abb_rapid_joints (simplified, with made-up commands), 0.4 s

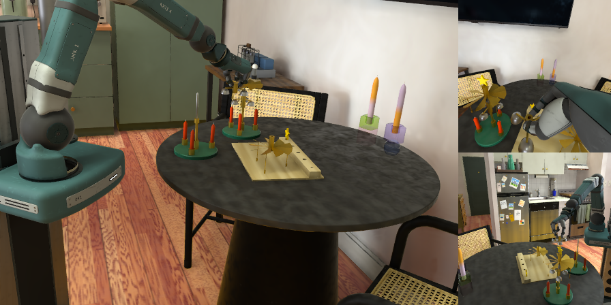R joints -65 15 105 8 50, 296 580 983, -25 55 -80, 89 45 4, 4, tips 16 32 124, 16 58 125, 7 45 63. Torso joints 478. Base. Camera 781 -767 1296, -32 88 -36, 93 36 5
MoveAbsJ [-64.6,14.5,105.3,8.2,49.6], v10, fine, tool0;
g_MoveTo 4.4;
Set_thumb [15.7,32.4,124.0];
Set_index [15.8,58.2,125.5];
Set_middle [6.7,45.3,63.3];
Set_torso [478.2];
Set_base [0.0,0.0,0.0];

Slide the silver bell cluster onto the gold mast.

MoveAbsJ [-69.5,2.3,116.5,10.0,49.2], v300, fine, tool0;
g_MoveTo 0.0;
Set_thumb [17.1,42.2,121.3];
Set_index [17.2,48.7,122.4];
Set_middle [6.7,45.4,63.3];
Set_base [0.3,0.0,0.0];
